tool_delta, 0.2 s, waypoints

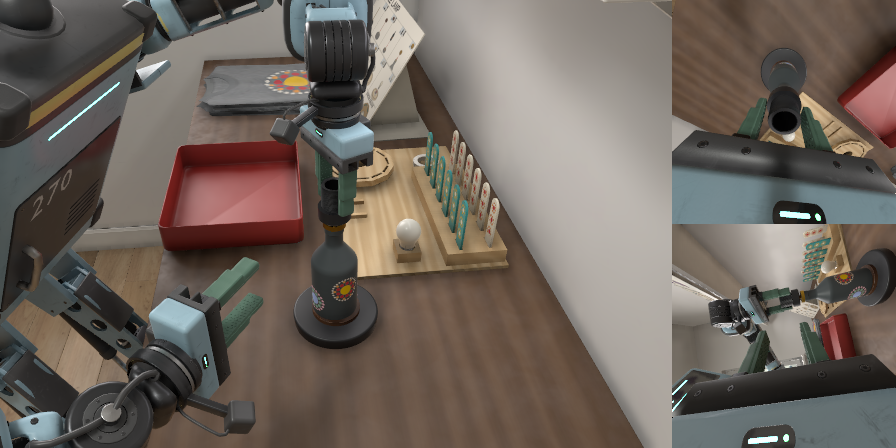R -101 440 461, 47 1 88, 0 100 -1, 44. L -4 451 653, -1 100 0, -51 0 86, 47. Base. Camera 695, 0 61 79, 100 1 0

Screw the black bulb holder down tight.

R500501500500500500500 L500500501500500447500
